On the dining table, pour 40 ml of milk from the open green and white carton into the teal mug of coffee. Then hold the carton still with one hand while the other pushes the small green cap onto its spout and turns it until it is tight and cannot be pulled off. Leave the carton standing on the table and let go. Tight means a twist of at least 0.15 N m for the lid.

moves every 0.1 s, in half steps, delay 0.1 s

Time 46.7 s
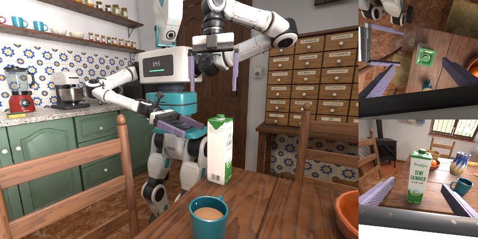C511 R514543418579526445443500418128e394502481 L530506407500600499597500474128e599456431

R498500501
hold
hold
hold
hold
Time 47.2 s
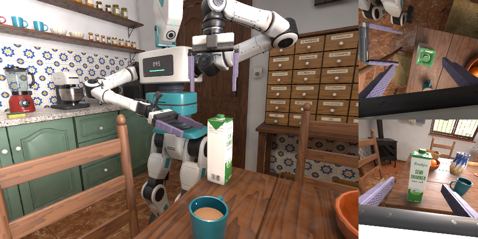C511 R513543418579525445443500418128e393502482 L530506407500600499597500474128e599456431

hold
hold
hold
hold
hold
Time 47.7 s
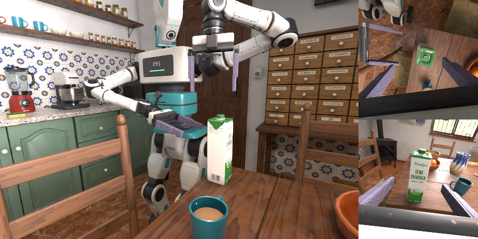C511 R513543418579525445443500418128e393502482 L530506407500600499597500474128e599456431

hold
hold
hold
hold
hold
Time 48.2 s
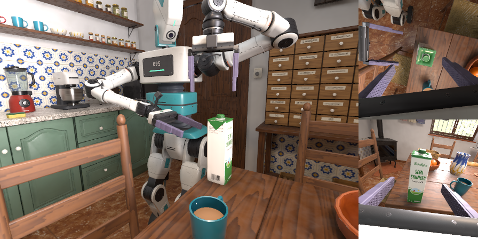C511 R513543418579525445443500418128e393502482 L530506407500600499597500474128e599456431

done
